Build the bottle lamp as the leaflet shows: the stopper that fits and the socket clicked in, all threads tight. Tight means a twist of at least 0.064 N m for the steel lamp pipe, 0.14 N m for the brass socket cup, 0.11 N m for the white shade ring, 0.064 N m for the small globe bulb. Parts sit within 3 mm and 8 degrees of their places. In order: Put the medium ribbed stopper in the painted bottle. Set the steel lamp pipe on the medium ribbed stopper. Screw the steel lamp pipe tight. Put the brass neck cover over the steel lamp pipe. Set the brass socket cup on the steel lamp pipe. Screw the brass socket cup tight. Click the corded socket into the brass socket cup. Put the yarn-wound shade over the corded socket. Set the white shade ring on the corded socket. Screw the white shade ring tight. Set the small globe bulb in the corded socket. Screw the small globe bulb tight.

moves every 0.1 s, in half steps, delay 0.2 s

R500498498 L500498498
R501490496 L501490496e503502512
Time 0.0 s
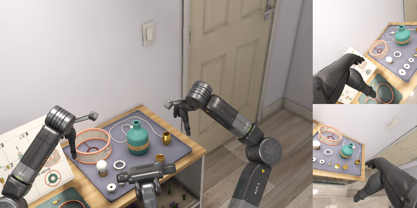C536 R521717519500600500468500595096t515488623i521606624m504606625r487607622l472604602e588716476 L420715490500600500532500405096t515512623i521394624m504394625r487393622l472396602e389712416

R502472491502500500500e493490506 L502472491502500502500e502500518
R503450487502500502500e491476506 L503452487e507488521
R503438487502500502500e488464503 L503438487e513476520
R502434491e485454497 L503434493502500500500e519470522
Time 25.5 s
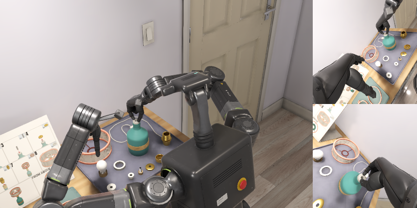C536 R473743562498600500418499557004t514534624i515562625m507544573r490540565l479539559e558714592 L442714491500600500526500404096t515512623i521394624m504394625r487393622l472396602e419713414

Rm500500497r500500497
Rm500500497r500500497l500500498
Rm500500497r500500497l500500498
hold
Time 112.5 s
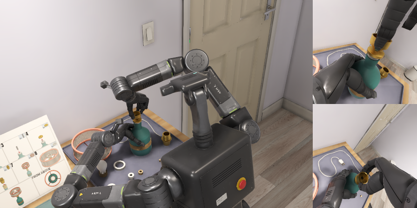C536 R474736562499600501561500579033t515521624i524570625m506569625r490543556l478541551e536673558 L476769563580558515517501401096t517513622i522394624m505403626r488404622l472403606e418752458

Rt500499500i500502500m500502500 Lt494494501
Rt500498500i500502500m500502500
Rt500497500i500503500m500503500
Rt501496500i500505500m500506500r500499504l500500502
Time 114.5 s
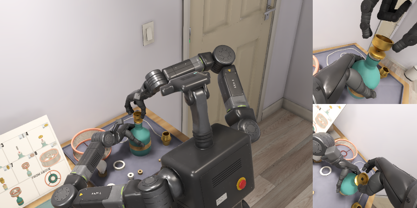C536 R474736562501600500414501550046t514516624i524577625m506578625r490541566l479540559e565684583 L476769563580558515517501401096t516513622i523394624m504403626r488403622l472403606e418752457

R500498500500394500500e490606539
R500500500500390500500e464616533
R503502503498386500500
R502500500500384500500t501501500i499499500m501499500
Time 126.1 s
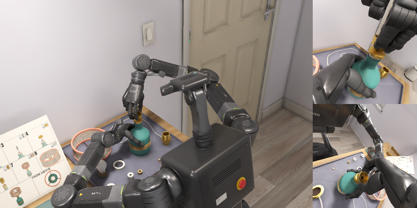C536 R475737562500600499468499405037t515520624i524573625m506572625r490541566l479539560e552716591 L476769563580558515517502402096t515513622i523394624m505403626r488403622l472403606e418752457

R502498502502530500500t500505499i500499500m500498499e526492508
R500500502502568500500t500513498i499496499m500495498r500500497l500500498
R502498502502600500500t501519496i499494498m500492497l501500497e587478522 Lt498495501i497508502r500502500
R504498501500614500500t502517496i499493498r500500497
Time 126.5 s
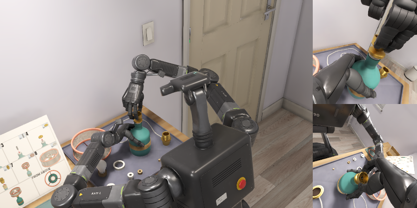C536 R475737562500600500458500409036t515520624i524571625m506571625r490541566l479539559e552716590 L476769563580558515517502401096t516512622i523394624m505403626r488403622l472403606e418752457

R502498500498614502500t502517496i499492498m500490497r500500497l501501497
R500498500498612502500e556444496 Li498505502
R502498500498608500500r500500497l500500498
R502498500500608500500m499490497r500501497l500500498
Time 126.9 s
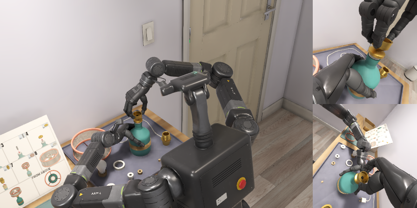C536 R475737562500600500407500462033t515523624i524571625m507571625r490541562l479540556e567710593 L476769563580558515517502401096t516512622i522397625m505403626r488403622l472403606e418752457

R500498498500610500500
R500498498500612500500r500501497l500501498
R500498500498616500500e441432458
R500500500500618500500
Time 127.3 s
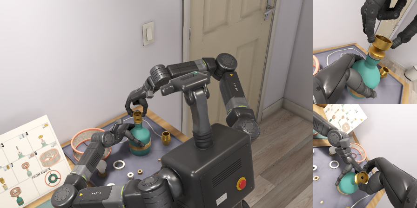C536 R475737562501600500406501534033t515522624i524571625m506570625r490541559l479540553e570698590 L476769563580558515517502401096t516512622i522395624m505403626r488403622l472403606e418752457

R502500500500618500500t502517496r500501499l500501499
R502500500500618500500e411456440
R502500500500618500500e414462435
R502500500500616500500e419456422
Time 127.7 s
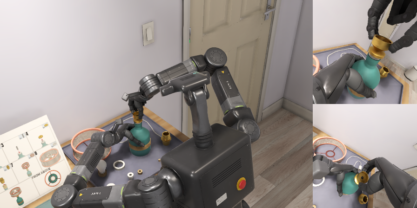C536 R475737562500600499458501591033t515522624i524571625m506570625r490542557l478541552e557686581 L476769562580558515517502401096t516512622i522395624m505403626r488403622l472403606e418752457

R502500500500618500500e426458416
R502500502500618498500e431464413
R502500502500610500500t501513497i499494499m500493498
R502498502502570500500t500504500i500498500m500498500
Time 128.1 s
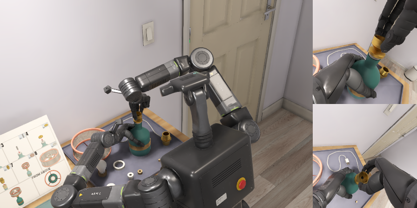C536 R475737562500600499535501594033t515522624i524571625m506570625r490542557l478541551e541677567 L476769562580558515517502401096t516512622i522395624m505403626r488403622l472403606e418752457

R504500501t500499500i500501500m500501500
Ri500502500m500502500
Rt500499500i500502500m500502500
Rt500499500i500503500m500503500
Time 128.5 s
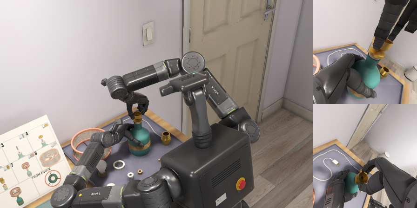C536 R475737562500600500570500572036t515520624i524571625m506571625r490542557l478541551e533677559 L476769562580558515517502401096t516512622i522395624m505403626r488403622l472403606e418752457

Rt500497500i500504500m500504500
Rt500497500i500502500 Li499507502r499503500
R502498500498498500500i500501500m500503500r500500501l500500501
R502498500498470500500t500499500i500501500r500499502e516482497
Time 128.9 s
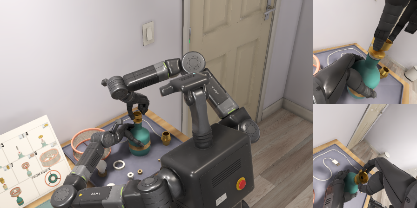C536 R475737562500600500569500572042t515518624i524575625m506575625r490542557l478541551e533677559 L476769562580558515517502402096t516512622i522395624m505403626r488403622l472403606e418752457

R502498502500428502500r500498506l501498505e542468505
R502496502500396502500r500500505l500499503
R502498502500384500500i500501500r500499503l501498504
R502498502500382500500r500500502l501498503
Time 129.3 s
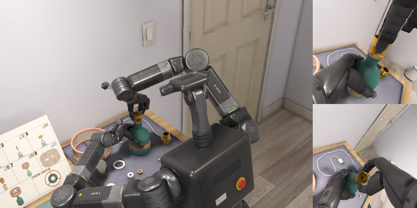C536 R475737562500600500545500590045t515516624i524576625m506577625r490541561l478540555e537673559 L476769562580558515517502402096t516512622i522396625m505403626r487403622l472403606e418752457

R502498500500382502500r500500502l501499503
R502498500500380502500r500500502
R502498500500382502500r500500502e590548572
R502498502500384500500l500500501
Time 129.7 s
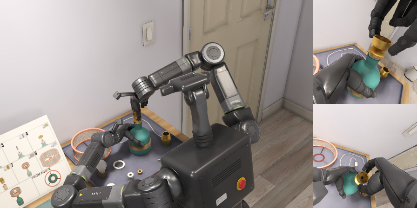C536 R475737562500600500466500594046t515516624i524577625m506577625r490541564l479538558e552674570 L476769562580558515517502402096t516512622i522396625m505403626r487403622l472403606e418752457

R500498502500384500500r500499501e573566560
R500500502500388500500
R500500502498394502500
R500498500498396500500e509602547
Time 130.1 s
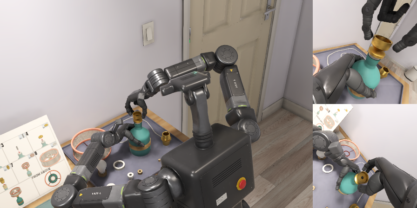C536 R475737562501600500409500542046t515516624i524577625m506577625r490540566l479539559e568685583 L476769563580558515517502402096t516512622i522396625m505403626r487403622l472403606e418752457

R500498500500394500500e475626543 Li499505502m499505500r501503501
R500500502500390500500e449626530
R500502502500386500500
R502500500500382502500t500504500i500497500m500496500 Li499508502m500504500r500502500
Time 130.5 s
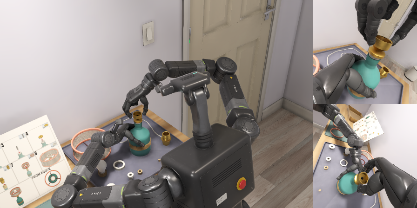C536 R475737562500600500404501472046t515516624i524577625m506577625r490540566l479539559e570704592 L476769563580558515517502402096t516513622i523394624m504403626r488403622l472403606e418752457

R502498498500380502500t500505500i500496500m500495500
R502498498500392500500t500505500i500496500m500495500e412510473
R500498498500432500500t500504500i500496500m500495500
R500498498500478500500t500499500i500496500m500495500
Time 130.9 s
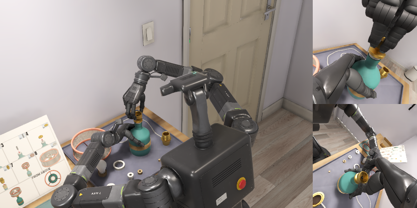C536 R475737562500600500452500412039t515520624i524574625m506573625r490540566l479539559e557717592 L476769563580558515517502402096t516513622i523394624m504403626r488404622l472403606e418752457

R502498500500504500500m500495500
R502498502502520500500t500504499i499500500m500498499
R502500502502556500500t500513498i500498500m500497499r500501498l500501499
R502500502502592500500t501519496i499495499m500494497r500500497l501500497e579486523
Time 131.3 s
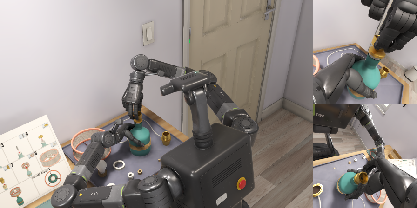C536 R475737562500600499468499405036t515519625i524571625m506569626r490540566l479539559e549717590 L476769563580558515517502402096t516513622i523394624m504403626r488404622l472403606e418752457

R504498501500614500500t502519496i500493499m500492497l501500497
R502498502498618500500i499492498m500490497r500500497l501501497
R500498500498614502500r500500497l501500497
R500498498498612502500r500500497l500500498e535444492 Lt497494501i497508502m501503500
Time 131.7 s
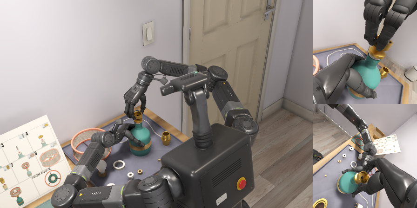C536 R475737562501600500419501441033t515522624i524571625m506570625r490540563l479539556e562715593 L476769563580558515517502402096t516513622i523394624m504404626r488404622l472403606e418752457

R502498498500612500500r500500497l500500498
R502498498498612500500
R500500498498614500500e467430471
R498498500500616500500r499501498l500501498
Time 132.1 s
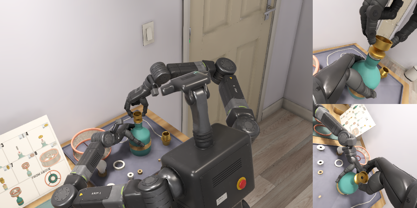C536 R475737562500600500401500513033t515522624i524570625m506570626r491540559l479539554e570704592 L476769563580558515517502401096t516513622i523394624m505404626r488404622l472403606e418752457

R500498500500618498500
R500500500500618498500
R500500498500618500500t503518496r500501499l500501499e408450439
R500500498502618498500e413440423
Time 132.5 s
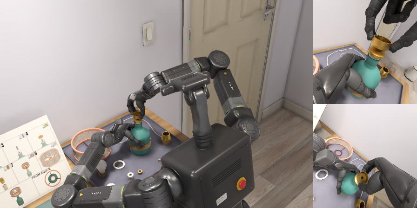C536 R475737563500600499438501579033t515522624i524570625m506570626r490541557l479540552e561692586 L476769563580558515517502401096t516513622i523394624m505404626r488404622l472403606e418752457

R502500498500618498500e423434411
R502500498500620498500r500502499l500501500e426444406
R502500500500620498500e429460409
R502500498500614498500t502514497i499494499m500493498
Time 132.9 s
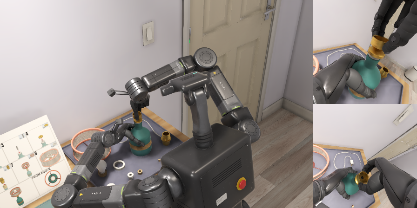C536 R475737563499600499513501599033t515522624i523570625m506570625r490542556l478541551e545681572 L476768563580558515517502401096t516513622i523394624m505404626r488404622l472403606e418752457

R502500498500576498500t501506499i500498499m500497499r500499500
Rt500499500i500501500m500501500l500499500
Rt500499500i500501500m500501500
Rt500498500i500502500m500502500
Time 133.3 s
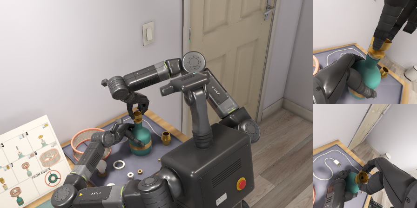C536 R475737563500600501568500573034t515521624i524571625m506570625r490542556l478542551e533677559 L476768563580558515517502401096t517513622i523394624m505404626r488404622l472403606e418752458

Rt500498500i500502500m500502500
Rt500496500i500505500m500506500r500500501l501500501
Ri500504500r500499502l501499504
Rr500499506l501499503
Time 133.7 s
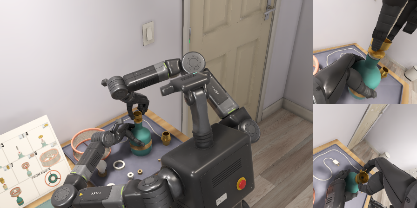C536 R475737562500600500569500573040t515519624i524574625m506573625r490542556l478541551e533677559 L477768563580558515517502401096t517513622i523394624m505404626r488404622l472403606e418752457

R502498500500494500500r500499504l500499505
R502498500500458500500l500499504e524476497
R502498502498418500500r500501504l500499504e551464509
R504496501500390502500e572478537
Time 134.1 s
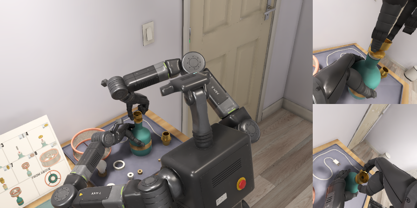C536 R475737562500600500566500575046t514516624i524577625m506578626r490541561l478540556e533677559 L476769563580558515517502401096t517513622i523394624m505404626r488404622l472403606e418752457

R502498502500384502500
R500500502500382502500r500500502l501500501
R500498502500380500500r500499501e589520566
R502498500500384500500
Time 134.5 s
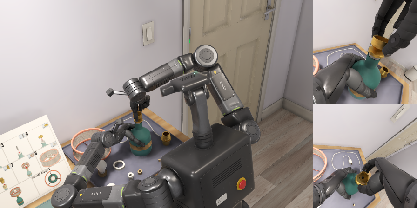C536 R475737562500600500500500600047t515516624i524577625m506578626r490541565l478539559e545673565 L476769562580558515517502401096t517513622i523394624m505404626r488404622l472403606e418752457

R502496500500382502500r500499501
R502498500500384502500e582562566
R502498502500386502500
R502500502500390500500
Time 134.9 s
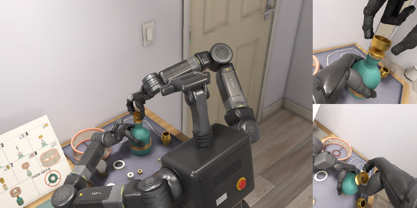C536 R475737562500600500428500569047t515516624i524577625m506578626r490540566l479539559e562680579 L476769563580558515517502402096t516513622i523395624m505404626r488404622l472403606e418752457

R500500502500394500500
R498498500500394500500e501596541
R500498500500390500500e473614537
R502502502500386500500
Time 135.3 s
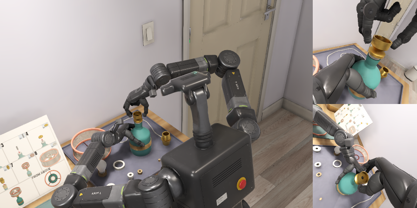C536 R475737562500600500400500503047t515516624i524577625m506578626r490540566l479539560e572693589 L476768563580558515517502402096t516513622i523395624m505404626r488404622l472403606e418752457

R500498500500384502500
R502500498500382502500t500505500i500496500m500495500
R500500498500380500500
R500500498500402500500t500505500i500496500m500494500
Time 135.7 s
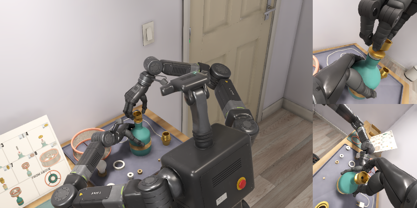C536 R475737562500600500426500433046t515516624i524577625m506577626r490540566l479539560e565712593 L476769563580558515517502401096t516513622i523395624m505404626r488404622l472403606e418752457

Rt500504500i500496500m500494500
R502498500502488500500t500499500i500496500m500494500
R504498499502508500500i500496501m500499500e509492502
R502498500500530500500t500502500i500501500m500498499e526490508
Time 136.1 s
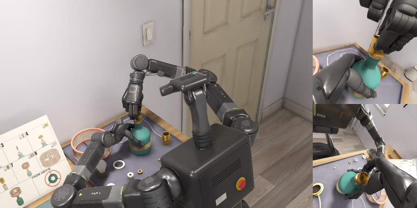C536 R475737562500600499470499405036t515520625i524572625m506571626r490540566l479539560e550716590 L476768563580558515517502401096t516513622i523395624m505404626r488404622l472403606e418752457

R500498502500568500500t501510499i500499500m500496499r500500499l500500499
R500498502500598500500t502516497i499496498m500493497r500500497l500500497
R502500502500616500500t502519496i499492498m499490497e587468515
R502498500500616500500t502517496r500500497l501500497
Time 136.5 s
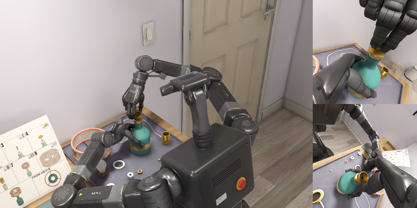C536 R475737562500600500444500417035t515521625i524571625m507570626r490540566l479539559e555715591 L476769563580558515517502401096t516513622i523395624m505404626r488404622l472403606e418752457

R502498500500612500500t502517496i499492498m499490497r500500497l501501497
R502498498498608500500
R500498498498608502500r499500497l500500498e512434481
R500498498498608500500r499500497l500500498
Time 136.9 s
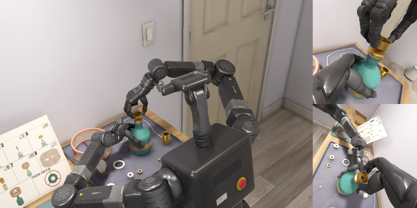C536 R475737563501600500402501480033t515522624i524570625m506569626r491540562l479540555e569707593 L476769563580558515517502401096t516513622i523395624m505404626r488404622l472403606e418752457

R500498498500612500500
R500498500500616500500t502517496r500501498l500501498
R500498500500618500500e425434449
R500498500500620500500
